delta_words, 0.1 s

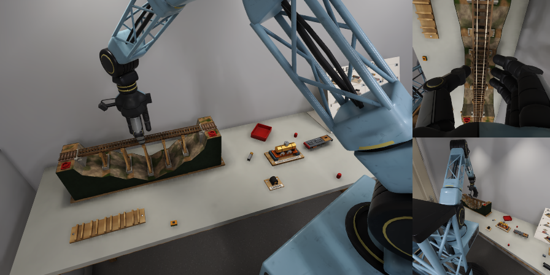R -264 529 660, 0 100 0, -28 0 96, 44, tips 0 -35 176, 30 33 178, 0 32 178, -30 32 178. Camera 731, -2 65 76, 100 4 0

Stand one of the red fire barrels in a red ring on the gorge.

R right 38 up 17 away 16 tipaway 0 close 9t500505500i500496500m500495500r500495500
